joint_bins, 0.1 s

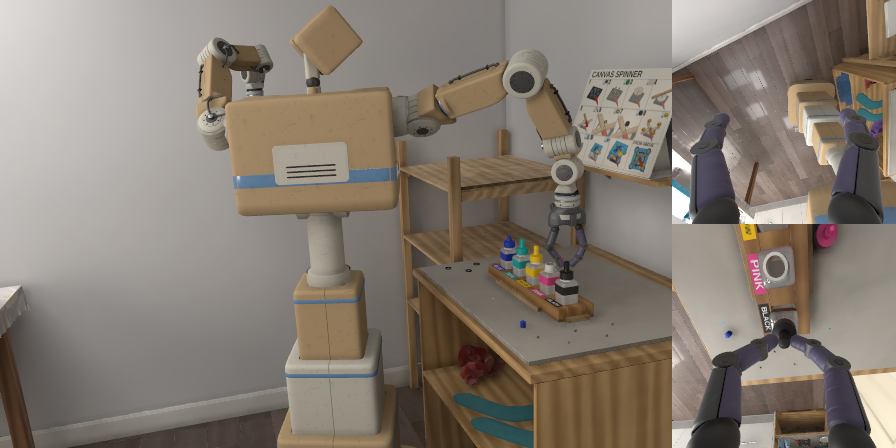R joints 51 128 -121 103 -24 11 144, -71 -631 155, 0 0 -100, 18 -98 0, 13, tips 0 -15 146, 0 15 147. L joints 138 13 -142 71 -72 55 -135, 454 279 450, 0 0 -100, 0 -100 0, 126, tips 0 75 146, 0 -74 147. Torso joints 628. Base. Camera -1634 -292 679, 96 15 -24, 14 -99 -8

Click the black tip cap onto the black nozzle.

127 129 129 129 127 128 128 45 128 128 128 128 128 128 128 128 128 128 128 128 128 255 128 128 128 128 128 128 128 128 128 128
